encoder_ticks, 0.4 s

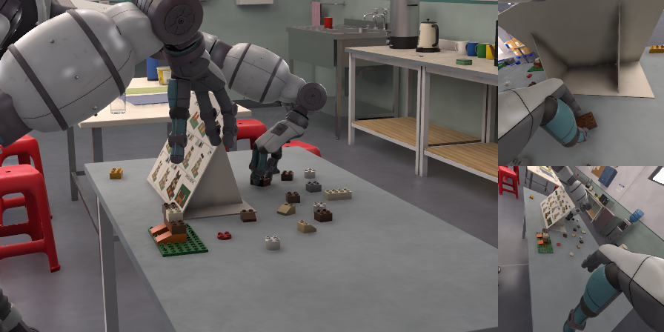R joints -16 58 61 123 -78 90 142, 386 -539 295, 1 0 -100, 66 75 0, 119, tips 21 -14 152, 30 130 154, 6 130 155. L joints 102 26 -112 49 123 -98 -123, 736 281 24, -14 22 -96, 83 55 0, 14, tips 21 -33 153, 23 -80 155, 9 -54 91. Torso joints 495. Base. Camera 110 -1824 554, 26 94 -22, 96 -27 -2
1863,2709,2745,3443,1161,3071,3666,119,21,-14,152,30,130,154,6,130,155,3203,2349,773,2606,3450,936,647,14,21,-33,153,23,-80,155,9,-54,91,495,0,0,2048

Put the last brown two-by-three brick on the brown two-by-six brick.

1863,2708,2745,3443,1161,3071,3666,119,21,-14,152,30,130,154,6,130,155,3235,2378,778,2653,3494,953,719,0,23,-50,149,26,-65,151,9,-55,85,495,0,0,2048
